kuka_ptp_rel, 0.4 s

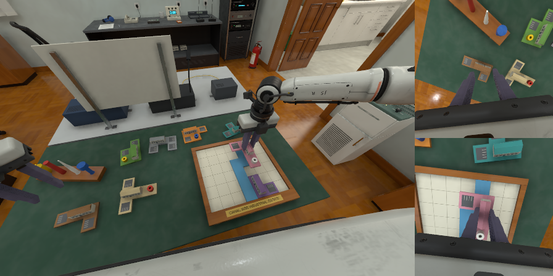R joints 98 47 -114 102 -88 71 -130, 456 -239 869, -1 1 -100, 6 -100 -1, 23. L joints 86 88 -84 119 -90 91 -111, 350 411 949, 0 0 -100, 61 -79 0, 46. Torso joints 378. Base. Camera 145 -13 1342, 62 -11 -77, -17 -99 0

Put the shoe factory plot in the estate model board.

R: PTP_REL {A1 -2.96, A2 3.00, A3 0.73, A4 -11.85, A5 1.84, A6 -0.53, A7 -15.97}
R: GRIP(0.0)
L: PTP_REL {A1 0.05, A2 0.03, A3 0.04, A4 0.01, A5 0.05, A6 0.07, A7 -0.01}
